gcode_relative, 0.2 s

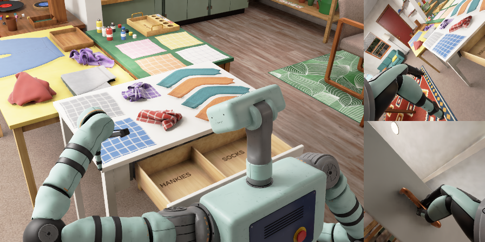R 372 -281 749, 93 -1 -38, 38 -1 93, 0, tips 13 32 103, 18 42 105, 3 42 104. L 432 309 1127, 0 0 -100, -100 0 0, 81, tips 13 10 103, 18 -89 104, 3 -89 105. Base. Camera -456 596 1853, 69 -47 -55, -55 -84 2

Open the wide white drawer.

T1 G91 G1 X-5.0 Y0.0 Z0.0
